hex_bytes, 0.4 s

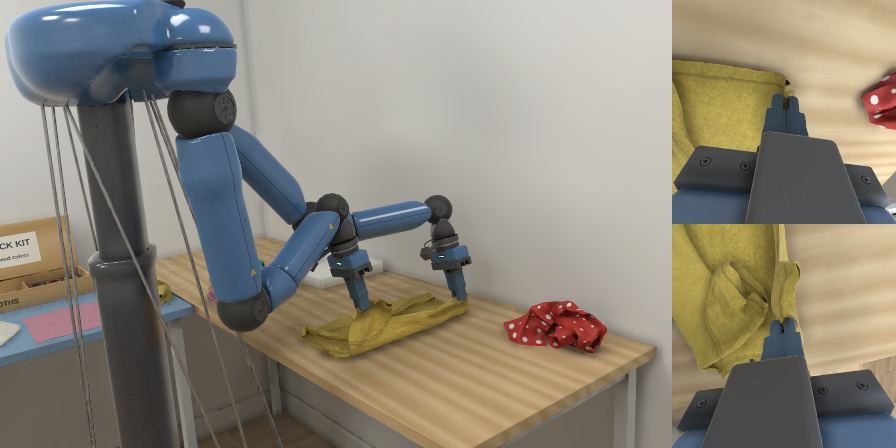R 25 463 1337, 23 97 -2, 57 -15 -81, 3. L 276 518 1510, 19 97 -15, 57 -23 -79, 5. Base. Camera 1368, -1 20 98, 100 7 0

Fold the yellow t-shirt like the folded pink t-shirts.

7F15C088F7C47317F8FDB7F474A8286F180B7F1ED3800800800
